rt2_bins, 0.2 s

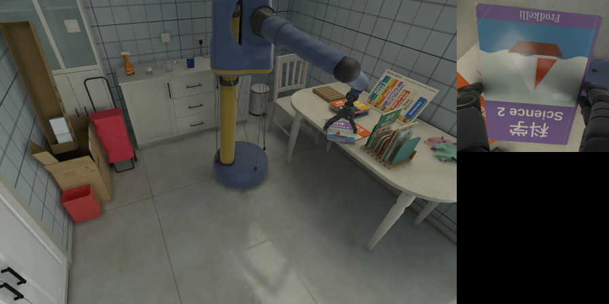R 675 -350 771, 0 0 -100, -98 21 -1, 152, tips 0 -102 170, 15 101 172, -15 100 172. Base. Camera -89 -1807 1754, -2 77 -64, 100 3 1

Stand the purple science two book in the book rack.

0 127 128 128 128 128 156 0 128 128 128 128 128 128 128 128 128 128 128 128
